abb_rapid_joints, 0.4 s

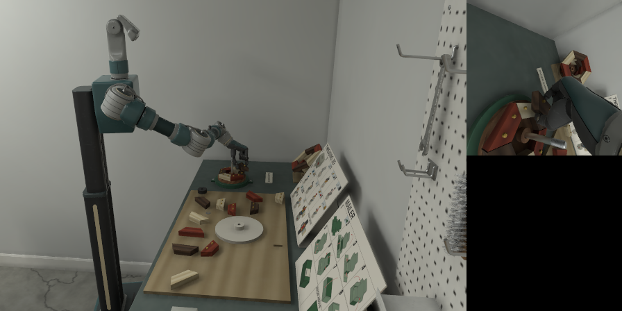R joints 59 -3 -86 70 15 -81 54, 585 142 935, 13 -36 -92, 96 29 2, 17, tips 16 23 124, 15 67 125, 7 45 63, -10 43 55, -22 42 51. Torso joints 833. Base. Camera 328 -1614 1648, 11 93 -35, 99 -12 0
MoveAbsJ [58.8,-2.7,-85.5,70.1,14.7,-81.3,54.4], vmax, fine, tool0;
g_MoveTo 17.4;
Set_thumb [15.7,23.4,124.3];
Set_index [14.8,67.0,125.3];
Set_middle [6.8,44.6,62.7];
Set_ring [-10.4,43.4,55.5];
Set_little [-22.1,42.0,51.1];
Set_torso [833.3];
Set_base [0.0,0.0,0.0];

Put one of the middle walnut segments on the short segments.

MoveAbsJ [58.1,-1.0,-86.9,73.8,10.6,-80.7,57.0], vmax, fine, tool0;
g_MoveTo 2.1;
Set_thumb [17.2,39.2,120.8];
Set_index [17.0,52.4,121.0];
Set_middle [6.8,44.8,63.4];
Set_ring [-10.6,43.7,55.3];
Set_little [-21.5,41.6,51.6];
Set_base [0.0,-0.1,0.0];
